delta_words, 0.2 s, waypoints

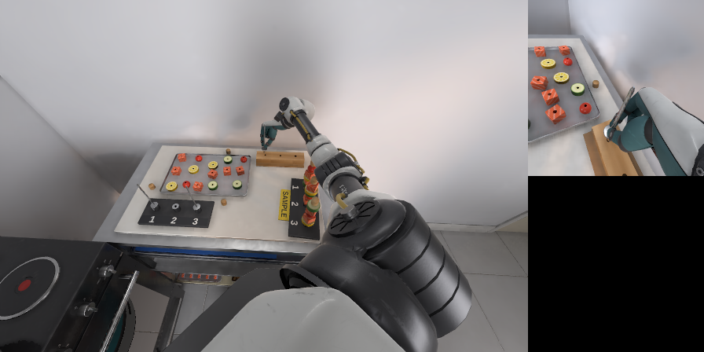R 2 579 654, -29 92 -26, -67 0 74, 0, tips 15 39 124, 16 54 125, 7 45 64, -10 42 58, -21 41 53. Base. Head -43 50. Camera 688, 0 77 63, 100 0 0

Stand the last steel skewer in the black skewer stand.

R left 37 up 16 near 17 tipnear 1 ccw 4t501507498i501494498m500500500r500500500l501500500 B500500500
